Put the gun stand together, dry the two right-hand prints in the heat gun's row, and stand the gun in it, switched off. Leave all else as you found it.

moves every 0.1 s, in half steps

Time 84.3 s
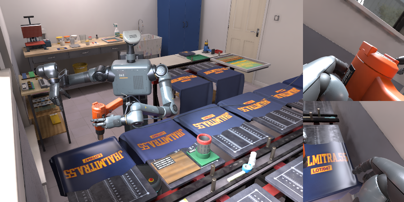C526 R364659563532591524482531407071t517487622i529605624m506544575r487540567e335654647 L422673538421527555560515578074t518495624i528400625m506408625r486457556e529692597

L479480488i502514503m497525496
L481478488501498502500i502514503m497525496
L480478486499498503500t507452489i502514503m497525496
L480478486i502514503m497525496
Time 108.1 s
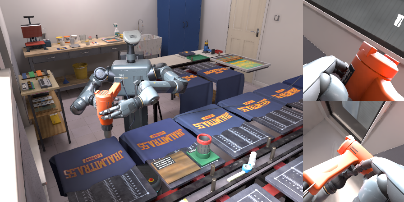C526 R448635516598501480480482404073t517487622i529609621m506544575r487540567e365690610 L446629483407532514519510598073t516493624i528401625m506407625r486457556e542637576

R448510514i500500501e485510537 Li503514503m497528496
R444504515498500501500i500496502 Li503514503m497528496
R451502513 Lt510453489i503515503m497528496
R463500511i500498501 Li503515503m497527496
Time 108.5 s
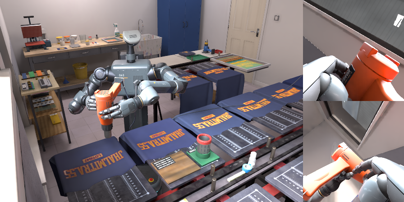C526 R438637519598501480480481404071t517487622i529606623m506544575r487540567e362691617 L446629483407532514519511598074t515494624i529399625m506407625r486457556e542637576

R481500507 Li503515503m497527496
Lt510452488i503515503m497526495
Li503515503m497526496
Lt511451488i503515503m497526496
Li503514503m497525496
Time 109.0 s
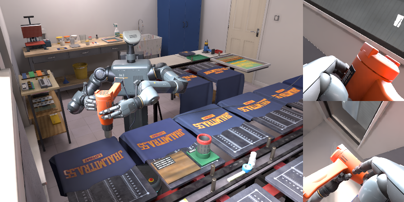C526 R435637519598501480480481404071t517487622i529605624m506544575r487540567e362692618 L446629483406532514519511598074t515495624i528400625m506408625r486457556e542637576

Li503514503m497525496
R498498505501500502500 L508496506501500502500i503514503m497525496
R493496509504500505500 L520498510499498503500i503514503m497525496
R487492517508502512500 L541502515495496504500i503514503m497525496
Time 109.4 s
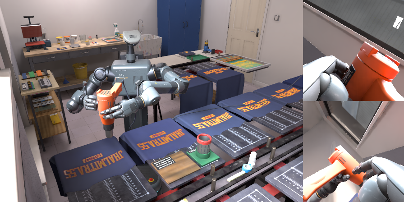C526 R434637520598503480481482404071t517487622i529605624m506544575r487540567e361691619 L448629484406532513518512598074t517495624i528400626m506408625r486457556e544638577

R481490526511502519500 L564506525492496507500i503514503m497525496e562520532
R474488534515500526500 L583508533488494508500i503514503m497525496e574528542
R469486538519500530500 L597510536484494510500i503514503m497525496e578540555
R468484541519500531500 L602512537482494510500i503514503m497525496e572550562
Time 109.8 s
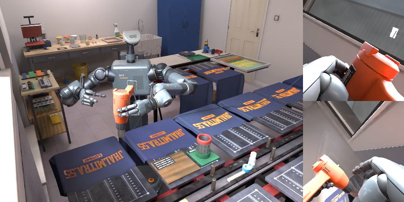C526 R428635527595525480482491402071t517487622i529605624m506544575r487540567e349679621 L467632490404526505512525596074t517495624i528401626m506408625r486457556e559644585

R467484539519500531500 L604514536483492512500i503514503m497525496e562556563
R466486537519500531500 L602514537485492512500i503514503m497525496e553560566
R466486537519500531500 L604514536485494512500i503514503m497525496e540566567
R466486537522500533500 L602514539485494512500i503514503m497525496e529570564
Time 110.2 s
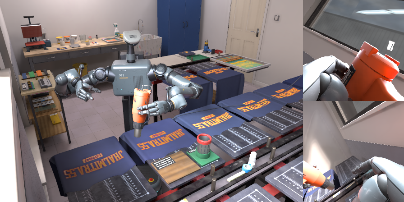C526 R420634535586549485482502402071t517487622i529605624m506544575r487540567e341665624 L489635497402518496503539592074t517495624i528401626m506408625r486457556e570657599

R466486537522500533500 L602514539483494512500i503514503m497525496e520568565
R466488537519500531500 L602516537488494508500i503514503m497525496e517554562
R466488537519500531500 L602514537496492506500i503514503m497525496e520538563
R466490537519500531500 L600512539503492503500i503514503m497525496e529514564
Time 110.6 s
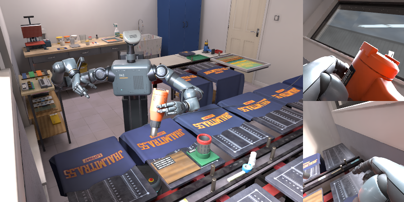C526 R412632542572569494480512403071t517487622i529605624m506544575r487540567e337650626 L510638504401512488495546588074t517495624i528401626m506408625r486457556e575669613

R464492538519498531500 L601512541511492501500i503514503m497525496e537490565
R456504537519498530500 L601512541518494496500i503514503m497525496e540472567
R444516534515498526500 L599512542521492495500i503514503m497525496e537462565
R433534532514496521500 L597512541524492496500i503514503m497525496e533460565
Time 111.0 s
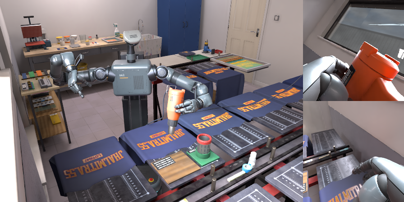C526 R402634550557582504478520404071t517487622i529605624m506544575r487540567e335642629 L532642512403516483490537592074t517495624i528401626m506408625r486457556e583666628

R421548529513494519500 L597512541524492496500i503514503m497525496e529456560
R414556528513492519500 L599510540523492494500i503514503m497525496
R414558528510492518500 L599510540523492494500i503514503m497525496e512482547
R412558528510492518500 L601512541524492496500i503514503m497525496e508486542
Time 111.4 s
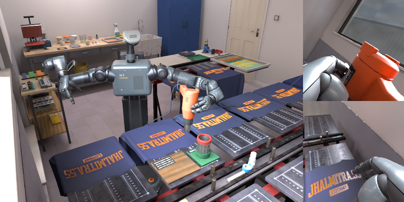C526 R386644556547587513480525405071t517487622i529605624m506544575r487540567e335651635 L550645519405523479485525596074t517495624i528401626m506408625r486457556e587660640

R412558528512494517500 L603514541524492496500i503514503m497525496e509474539
R421556528512494517500e500514542 L596514539521492495500i503514503m497525496e509470531
R430550524510494516500e497498546 L582520535520494495500i503514503m497525496e505478521
R445536519506494513500e497496535 L562528527516496499500i503514503m497525496e501490516
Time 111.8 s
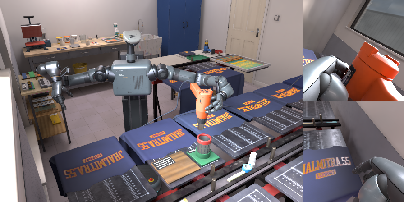C526 R369656562536591522482530407071t517487622i529605624m506544575r487540567e335655644 L570649526407529477480512597074t517495624i528400626m506408625r486457556e589655647

R463524511 L542534517513498500500i503514503m497525496e501496508
R482512504501500504500 L522528507i503514503m497525496e498502507
R492506501 L508522504i503514503m497525496e499504503
R498502501501500502500 L501512502i503514503m497525496e499502503
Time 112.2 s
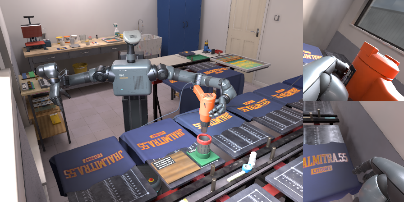C526 R364659563533591524482531407071t517487622i529605624m506544575r487540567e335655647 L576656528408531477479508597074t517495624i528400626m506408625r486457556e588656648

R499500503 L499502503i503514503m497525496e500498500
Li503514503m497525496e500498500
Li503514503m497525496
Li503514503m497525496
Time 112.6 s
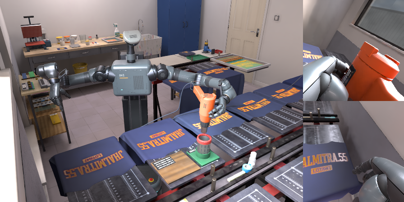C526 R364659563532591524482531407071t517487622i529605624m506544575r487540567e335655647 L576656529408531477479508597074t517495624i528400626m506408625r486457556e588657648

L500502500i503514503m497525496
L501512502i503514503m497525496
L501528502500502500500i503514503m497525496
L501542502499502498500i503514503m497525496e494520500
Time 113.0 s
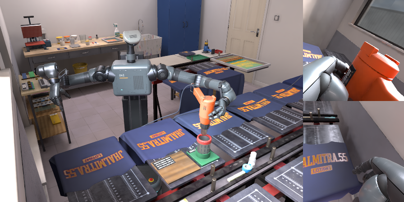C526 R364659563532591524482531407071t517487622i529605624m506544575r487540567e335655647 L576661528408531478479509597074t518495624i528400626m506408625r486457556e588659648

L503554501i503514503m497525496e493522498
L501556502i503514503m497525496e493522498
L499558503t508451488i503514503m497525496e491526499
L499556503i503514503m497525496e490526497
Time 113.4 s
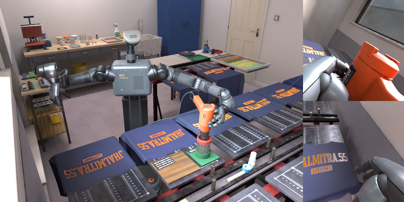C526 R364659563532591524482531407071t517487622i529605624m506544575r487540567e335655647 L576674528408531478479509597074t517495624i528400626m506408625r486457556e586665648

L499558503i503514503m497525496e490524495
L499558503i503514503m497525496e490524495
L501550502i503514503m497525496e492520494
L501540502i503514503m497525496e492516496
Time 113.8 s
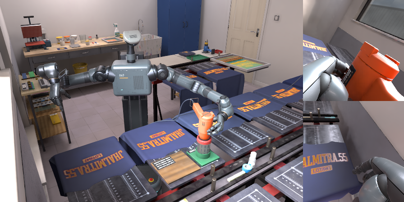C526 R364659563532591524482531407071t517487622i529605624m506544575r487540567e335655647 L576686528408531477479509597074t517495624i528400626m506408625r486457556e584671646

L498528501i503514503m497525496e494510496
L496524501i503514503m497525496e495508498
L499516503i503514503m497525496e497504497
L501510502i503514503m497525496e499502498
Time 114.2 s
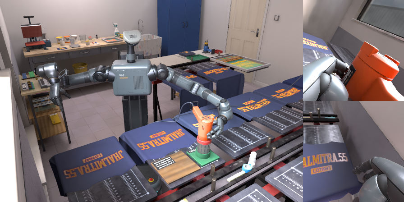C526 R364659563532591524482531407071t517487622i529605624m506544575r487540567e335655647 L576691528408531477479510597074t517495624i528400626m506408625r486457556e582673645

L499504503i503514503m497525496
Li503514503m497525496
Li503514503m497525496
Li503515503m497525496
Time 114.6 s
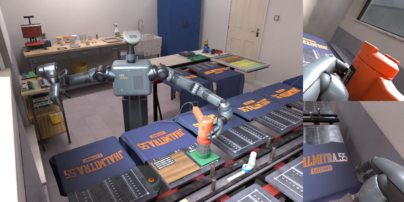C526 R364659563532591524482531407071t517487622i529605624m506544575r487540567e335655647 L576691528408531477479510597074t518494624i528400625m506408625r486457556e582673645

Li503515503m497525496
Li503514503m497525496
Li503514503m497526496
Li503515503m497526496
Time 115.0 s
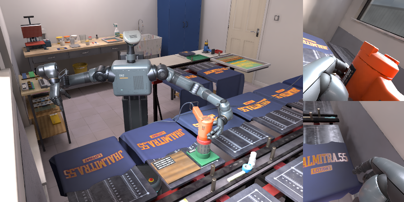C526 R364659563532591524482531407071t517487622i529605624m506544575r487540567e335655647 L576692528408531477479510597074t518494624i528400625m506408625r486457556e582673645

L497502503500500500500t506460493i501512502m498522497
L499500503t502485500i501504501m499508500
Lt500501500i500499500m500500501
Li500498499m500499500
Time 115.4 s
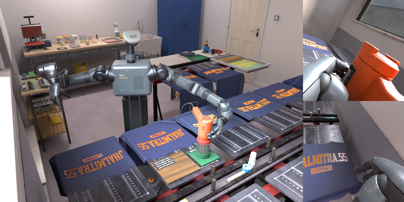C526 R364659563532591524482531407071t517487622i529605624m506544575r487540567e335655647 L576691528408531477479511597077t517496624i529399625m506406625r486457556e582674645

L501498502t501501500i500498500m500499500
L503498501t501501500i500497499m500498500
Lt501504499m500496500r500501501
Lt500510498i500497499m500490499r500501505
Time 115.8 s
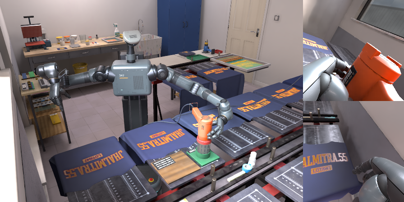C526 R364659563532591524482531407071t517487622i529605624m506544575r487540567e335655647 L576691529408531477479510597082t518498624i529397624m506404625r486457556e582674645

Lt500519496m500489499r500501505
Lt499515498r500501505
L503500501t499506499i500499500r500501505
L514500504r500501505
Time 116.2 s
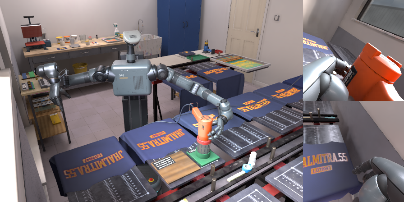C526 R364659563532591524482531407071t517487622i529605624m506544575r487540567e335655647 L577691529408531478480510597096t517515621i529394623m506393624r487459564e582673645

L529500505t500497501r500501504
L543500508
L551498512e504488486
L555492519e506482492
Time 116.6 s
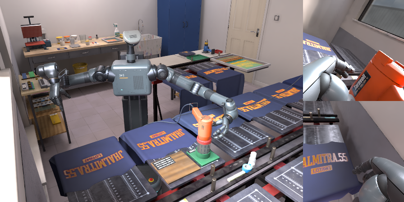C526 R364659563532591524482531407071t517487622i529605624m506544575r487540567e335655647 L585691530408531477479510597096t517513622i529394623m506393624r487460567e583672643

L556482527
L558468539
L561456549
L561452555
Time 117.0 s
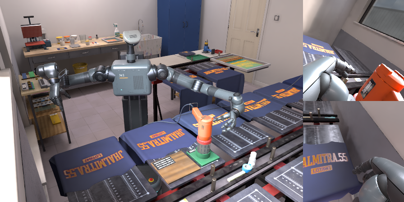C526 R364659563532591524482531407071t517487622i529605624m506544575r487540567e335655647 L598685538408531477479510597096t517513622i529394623m506393624r487460567e585668644

L557452554
L544462542
L531472527
L515486514501500502500
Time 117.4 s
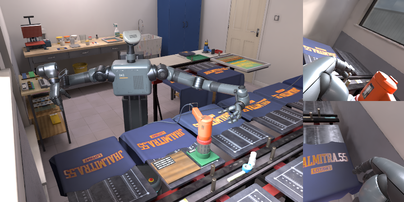C526 R364659563532591524482531407071t517487622i529605624m506544575r487540567e335655647 L608677547408531477479510597096t517513622i529394623m506393624r487460567e586663646

hold
L500500500
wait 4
L499502498
hold
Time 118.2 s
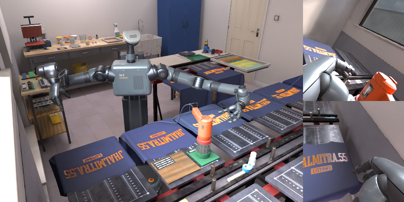C526 R364659563532591524482531407071t517487622i529605624m506544575r487540567e335655647 L608676548408531477479510597096t517513622i529394623m506393624r487460567e587663646

L500500500
hold
hold
hold
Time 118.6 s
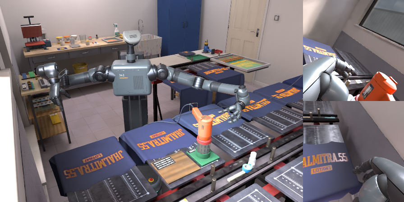C526 R364659563532591524482531407071t517487622i529605624m506544575r487540567e335655647 L608676547408531477479510597096t517513622i529394623m506393624r487460567e587663646

hold
hold
hold
hold
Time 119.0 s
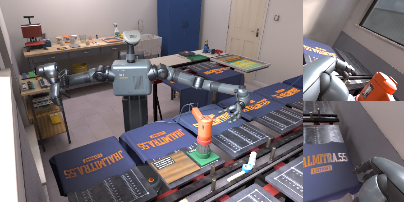C526 R364659563532591524482531407071t517487622i529605624m506544575r487540567e335655647 L608676547408531477479510597096t517513622i529394623m506393624r487460567e587663646

done
